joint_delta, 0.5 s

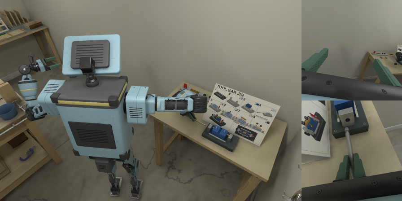R joints 84 86 -111 113 -125 100 156, 209 -600 53, -37 -60 -71, -85 52 0, 11. L joints 13 50 47 114 -66 78 -29, 362 433 424, 68 -72 -9, -73 -69 -1, 110. Torso joints 517. Base. Camera -735 -438 1125, 72 12 -69, 12 -99 -5

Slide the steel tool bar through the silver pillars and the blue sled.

R492523498501486483486489 B500500500
